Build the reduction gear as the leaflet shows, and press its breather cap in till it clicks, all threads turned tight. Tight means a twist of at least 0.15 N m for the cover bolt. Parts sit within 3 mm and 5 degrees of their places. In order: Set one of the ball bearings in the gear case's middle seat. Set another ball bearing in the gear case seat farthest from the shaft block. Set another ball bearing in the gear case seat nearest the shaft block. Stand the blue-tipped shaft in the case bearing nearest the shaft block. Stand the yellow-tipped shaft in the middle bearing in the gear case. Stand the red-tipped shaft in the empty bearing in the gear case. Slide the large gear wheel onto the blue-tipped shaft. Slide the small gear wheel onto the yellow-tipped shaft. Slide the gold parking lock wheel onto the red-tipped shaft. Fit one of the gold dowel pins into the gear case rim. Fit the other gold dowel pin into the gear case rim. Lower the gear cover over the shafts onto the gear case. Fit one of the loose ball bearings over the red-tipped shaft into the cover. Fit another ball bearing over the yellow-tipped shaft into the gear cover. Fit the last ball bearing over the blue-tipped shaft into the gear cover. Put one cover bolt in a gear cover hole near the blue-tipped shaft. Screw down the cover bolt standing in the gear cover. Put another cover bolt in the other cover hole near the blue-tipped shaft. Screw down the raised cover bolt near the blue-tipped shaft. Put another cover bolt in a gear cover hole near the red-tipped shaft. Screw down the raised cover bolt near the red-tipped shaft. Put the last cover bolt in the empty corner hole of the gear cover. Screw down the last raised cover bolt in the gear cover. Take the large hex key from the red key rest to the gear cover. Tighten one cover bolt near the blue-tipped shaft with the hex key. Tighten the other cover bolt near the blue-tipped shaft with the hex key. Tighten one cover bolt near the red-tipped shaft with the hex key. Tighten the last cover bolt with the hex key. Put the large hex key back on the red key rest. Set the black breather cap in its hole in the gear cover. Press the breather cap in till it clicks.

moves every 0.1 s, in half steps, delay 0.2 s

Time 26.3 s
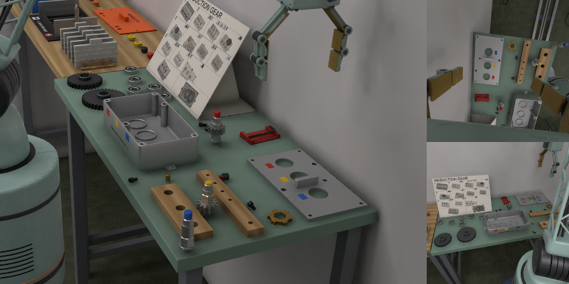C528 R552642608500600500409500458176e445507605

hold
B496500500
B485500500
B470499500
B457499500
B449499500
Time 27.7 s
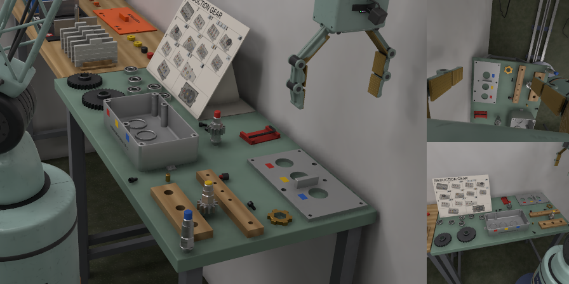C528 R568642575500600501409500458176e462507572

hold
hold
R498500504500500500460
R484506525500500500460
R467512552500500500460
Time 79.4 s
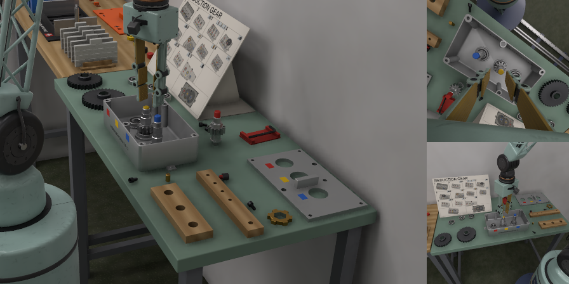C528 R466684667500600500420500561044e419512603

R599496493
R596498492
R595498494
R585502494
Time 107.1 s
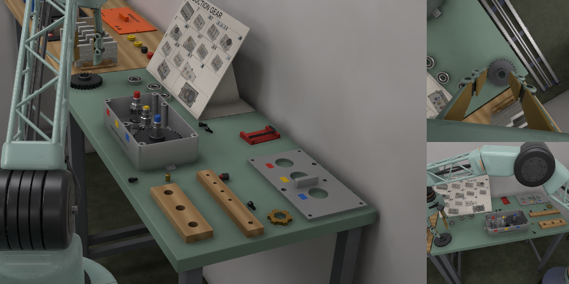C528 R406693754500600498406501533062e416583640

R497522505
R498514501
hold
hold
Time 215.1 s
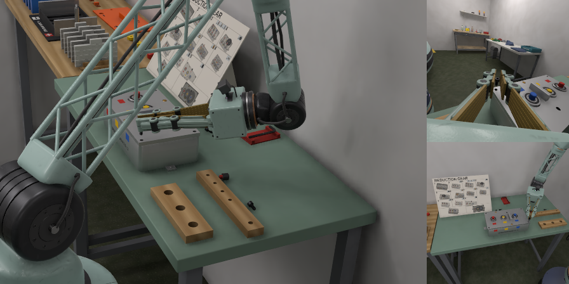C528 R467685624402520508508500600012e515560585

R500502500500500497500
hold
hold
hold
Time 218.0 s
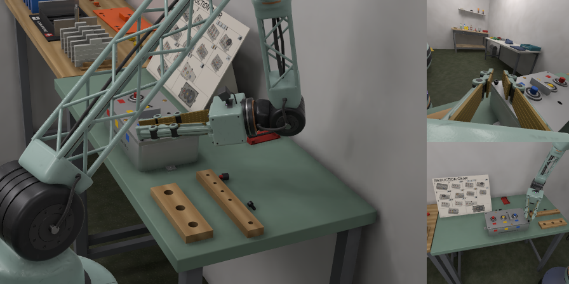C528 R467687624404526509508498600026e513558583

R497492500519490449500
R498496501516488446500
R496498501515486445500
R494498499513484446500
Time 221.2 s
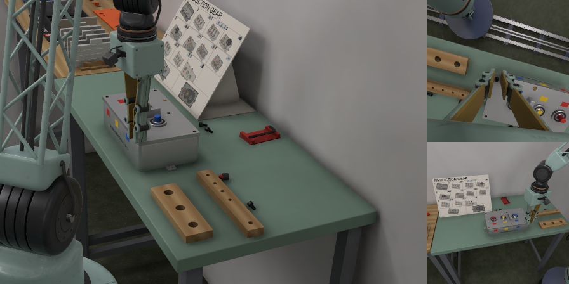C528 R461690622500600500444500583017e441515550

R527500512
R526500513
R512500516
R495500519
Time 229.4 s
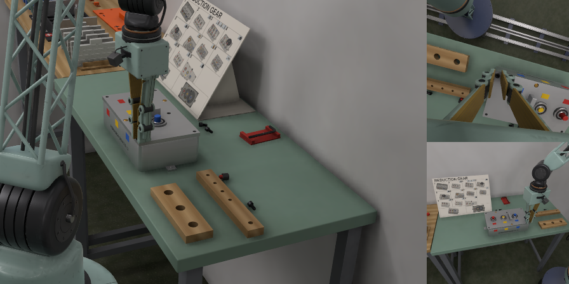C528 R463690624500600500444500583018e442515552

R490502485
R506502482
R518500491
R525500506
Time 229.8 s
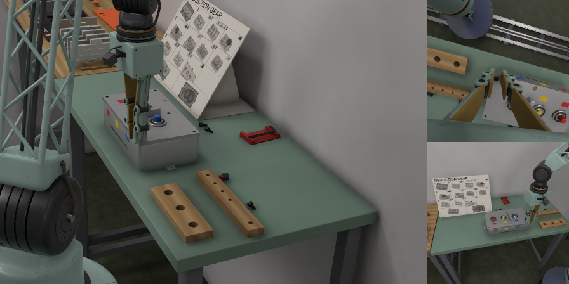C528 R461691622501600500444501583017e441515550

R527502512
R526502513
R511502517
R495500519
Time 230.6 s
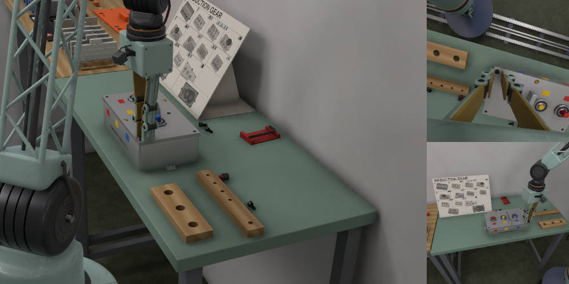C528 R465691626500600499444501583019e443516553

R490500485
R506498482
R515500490
R517500505
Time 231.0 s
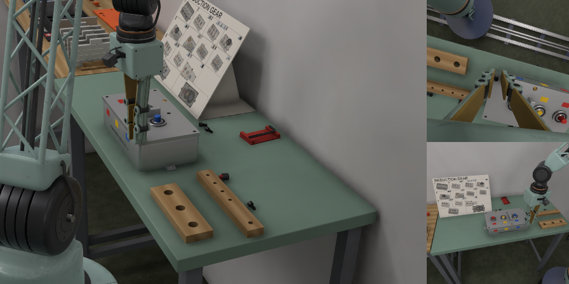C528 R461691622501600500444501583017e441515550

R513500510
R505500509
R501500507
hold
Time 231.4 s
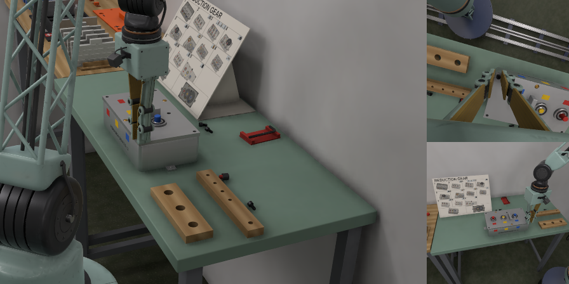C528 R463690623499600500444500583018e442515551

hold
hold
R500478500500500500503
R508456497500502500500
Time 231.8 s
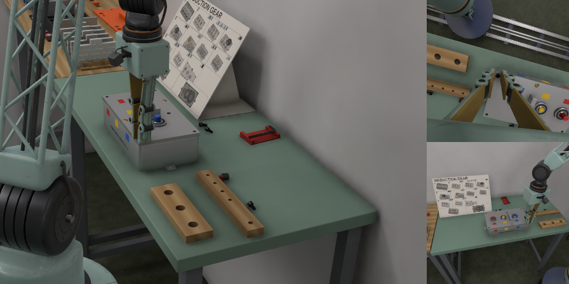C528 R464690624500600500444500583017e442515551

R533452484500518500500
R562468471500536500500
R580496459500550500500
R586520457499558498500
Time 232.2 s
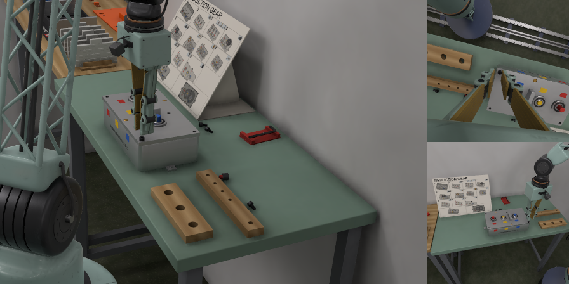C528 R468682622500600500452500588020e443513543

R589534457497566500500
R588536456498570497500
R588538456496572495500
R586536457496574495500
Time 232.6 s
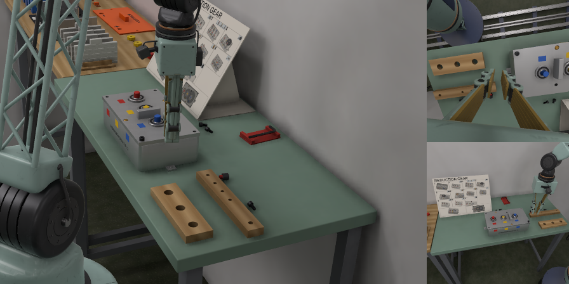C528 R484685614498600501489499599020e449514543

R586538457496574495500
R585536456498574494500
R585536456498570494500
R582534458496562495500
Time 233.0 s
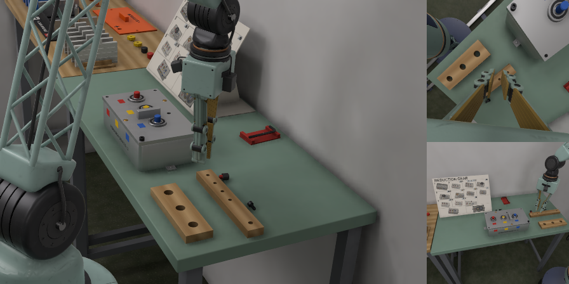C528 R503693605498600501543500590020e461516546

R573532463496550495500
R563526470496538495500
R545520477498528494500
R533516484498518494500
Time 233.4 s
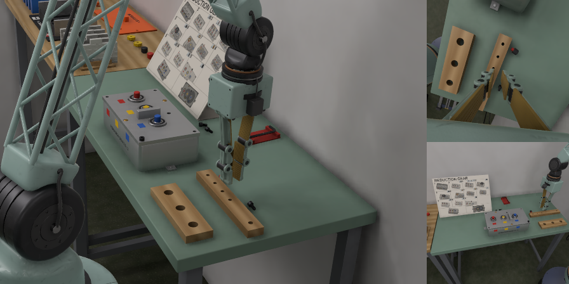C528 R522701595498600501581501558020e476521547

R518510488498510497500
R513506494498506497500
hold
R502500499
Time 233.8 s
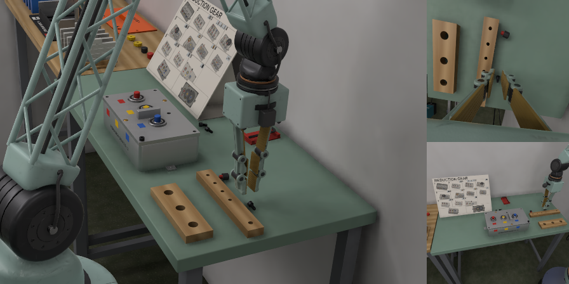C528 R528704592499600500588501548020e479522547

hold
hold
R500500500500500500506
hold
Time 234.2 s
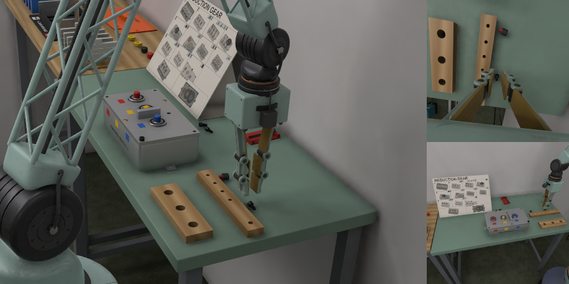C528 R529704592500600500588500547020e479522548

hold
hold
R500504500
R501516502
R502530503500502500500
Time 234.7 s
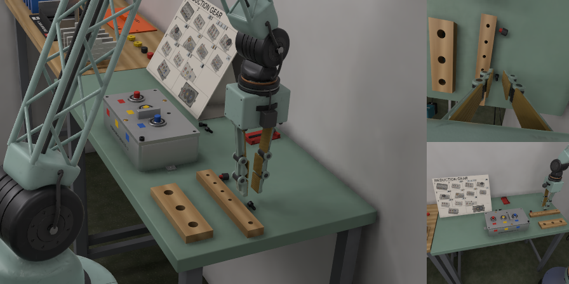C528 R529704592500600500588500547026e479522548

R504532502
R503526500
R500518500
R500512500
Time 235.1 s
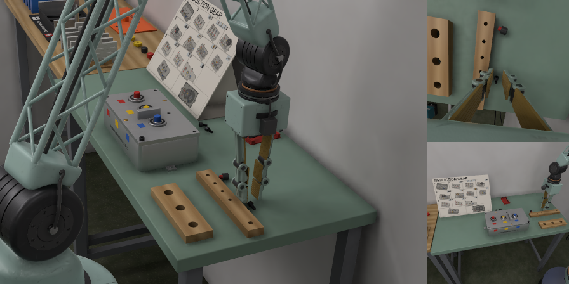C528 R530710592500600499589501546026e484525552

R500512500502502499500
hold
hold
R498512501500500497474
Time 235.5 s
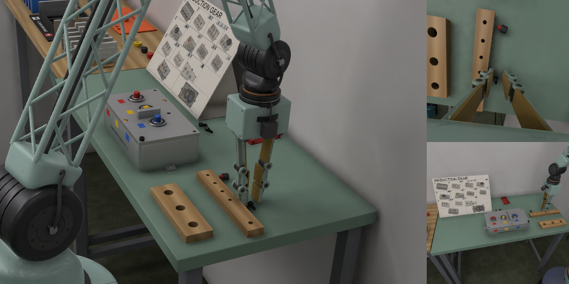C528 R530711592499600499589501545026e485525552

hold
hold
hold
hold
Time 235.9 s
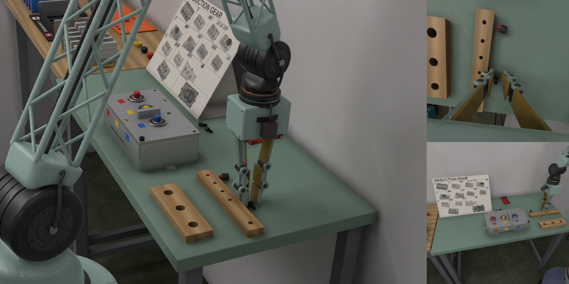C528 R530712592499600499589501545012e485526553

hold
R500484500
R500462500
R495444507505496506500
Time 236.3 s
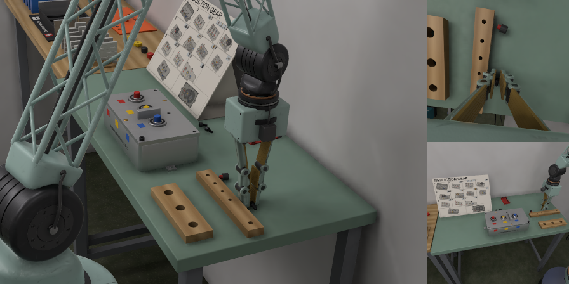C528 R530712592500600500589500545011e484525552

R486436521512492518500
R479436532520488528500
R472446542526486536500
R469460551532484541500
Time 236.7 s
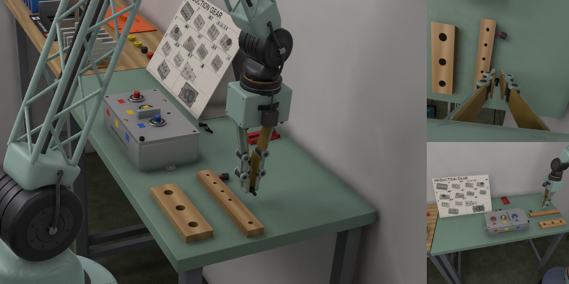C528 R528699595493600505587504549011e479521544

R466470557536482543500
R465474559540482544500
R464478557545484544500
R465480556546486545500
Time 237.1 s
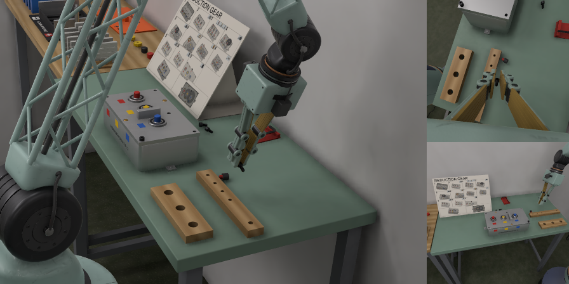C528 R520691606465591523577514562011e489525544

R465480556548488544500
R465480559548488541500
R461480560550490540500
R459482564548492538500
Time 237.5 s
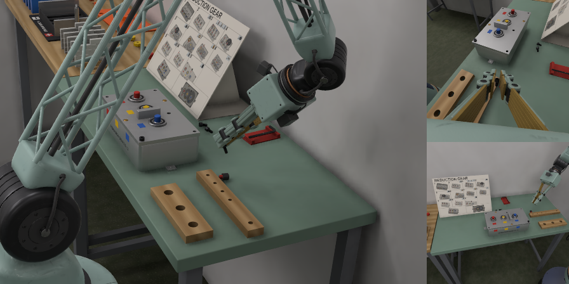C528 R513687616441570540567515573011e503532547

R459484564543494535500
R459490558536496530500
R468502543527500522500
R480514529517502515500
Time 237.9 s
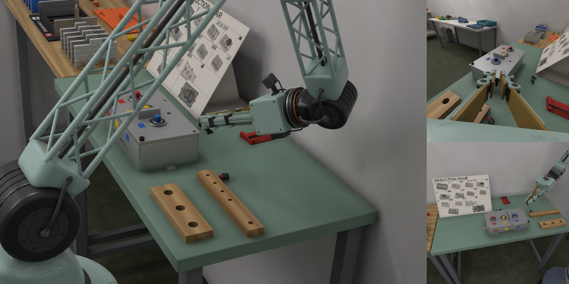C528 R503682631422534553557504582011e523551560

R490518513509502508500
R497516505
hold
hold
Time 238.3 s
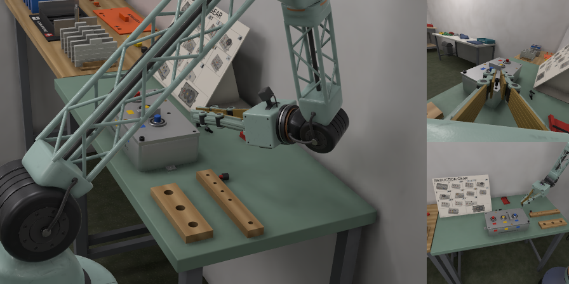C528 R499684637420521556557500582011e528558565

R500500500
hold
hold
R500502500
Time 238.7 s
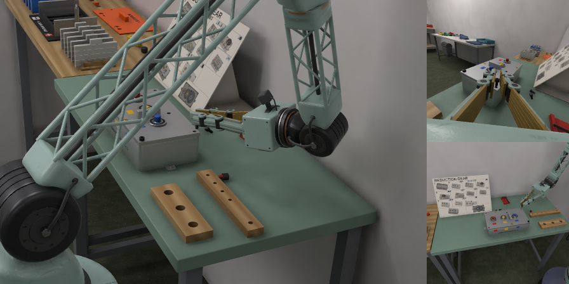C528 R499685637420521556557500582011e529558565

R498506501
R498508501
R498508501
R500510500
R500510500
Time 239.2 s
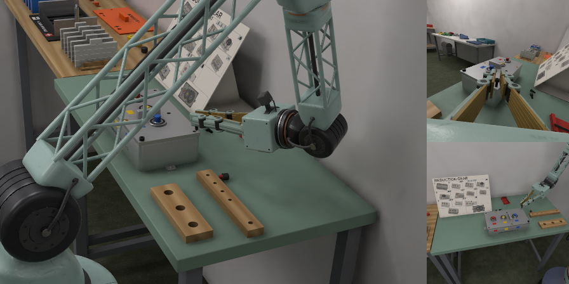C528 R499686637420521556557500582011e529560566

R500508500
R500500500
hold
hold
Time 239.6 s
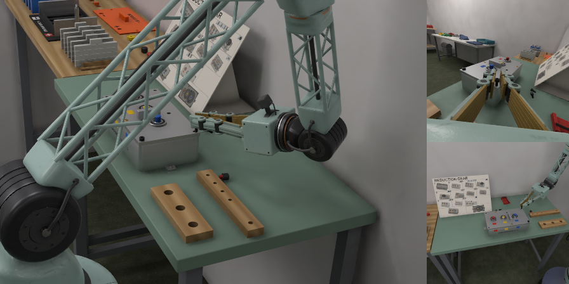C528 R499688637420520556557500582011e530561567

hold
hold
hold
hold
R500502500
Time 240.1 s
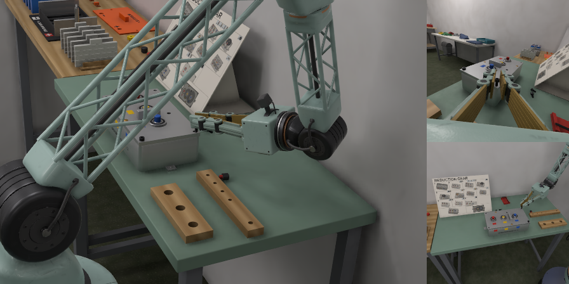C528 R499687637420521556557500582011e530560566

R500504500
R501506502
R501508502
R500510500
R500500500
R500500500499500498500
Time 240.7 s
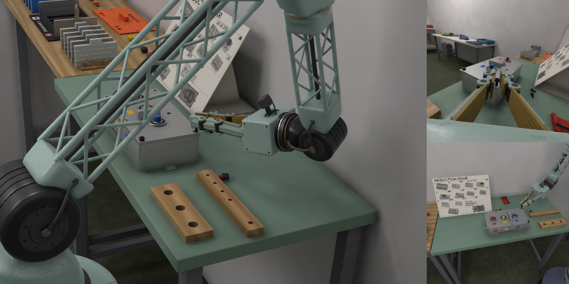C528 R499688637420520556557500582011e531561567

hold
hold
hold
hold
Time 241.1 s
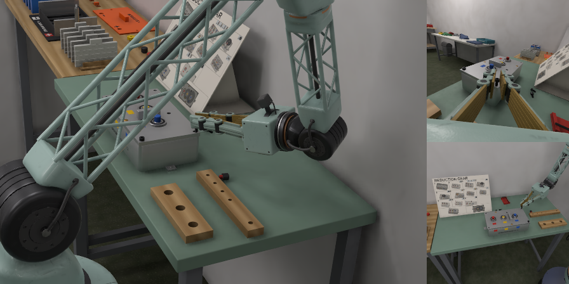C528 R499688637420521556557500582011e530560566

R500494500
R500488500
R500488500
R498492501
hold
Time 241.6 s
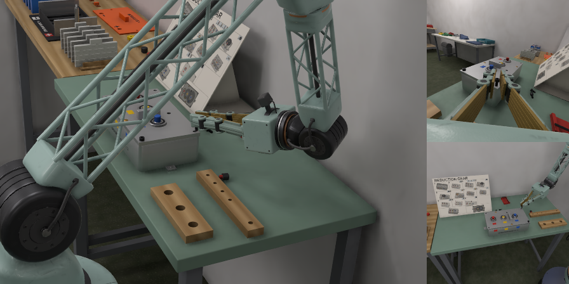C528 R499686637420521556557500582011e529559566

hold
hold
R498502501
R497504502501500502500
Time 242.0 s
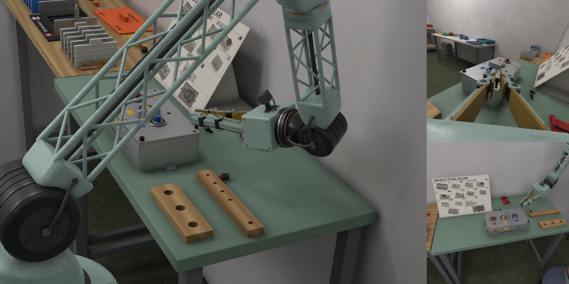C528 R499685637420521556557500582011e529559566

R495506504502500503500
R498508504
R498508501
R500508500
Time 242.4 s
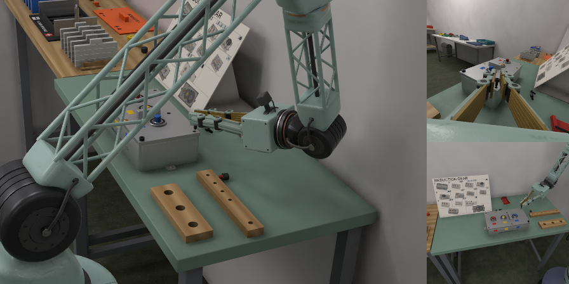C528 R498686638419519556557500582011e530561567

R500510500
R500510500
R500508500
R500506500
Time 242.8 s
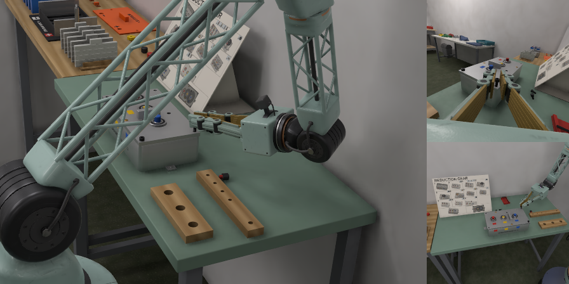C528 R498688638419519556557500582011e531562568

R500506500
hold
R500502500
hold
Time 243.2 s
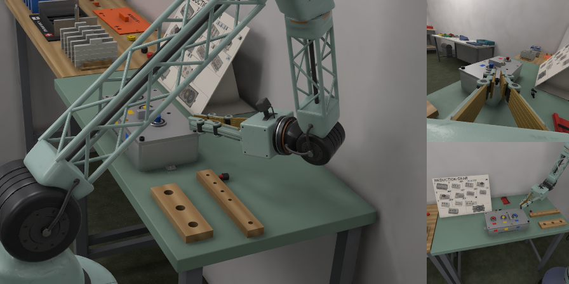C528 R498690638419519556557500582011e532563568

hold
hold
R500500500500500500515
hold
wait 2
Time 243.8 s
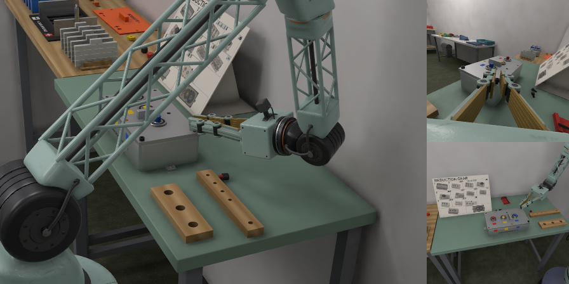C528 R498690638419519556557500582011e532563568

hold
hold
R502494499500500497500
R500478500500498490500
